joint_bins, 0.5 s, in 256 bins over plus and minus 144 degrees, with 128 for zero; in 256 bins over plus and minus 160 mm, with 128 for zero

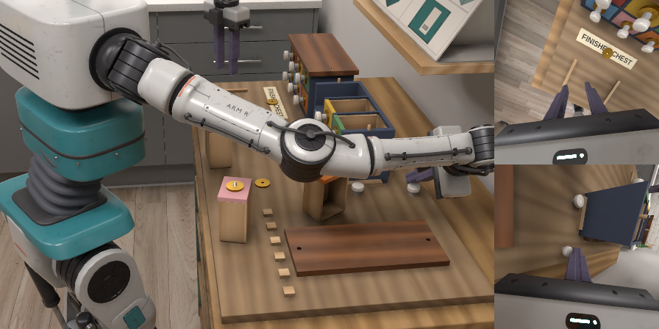R joints 51 62 -28 38 106 -96 1, 508 -519 50, 33 66 -68, 38 57 73, 0. L joints 97 22 -91 82 -84 93 -119, 509 86 106, 0 -1 -100, 1 -100 1, 42. Torso joints 388. Base. Camera -479 -1100 724, 57 64 -51, 75 -66 2

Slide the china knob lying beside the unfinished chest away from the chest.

129 128 128 125 127 127 126 0 128 128 128 128 128 128 128 83 128 128 128 128
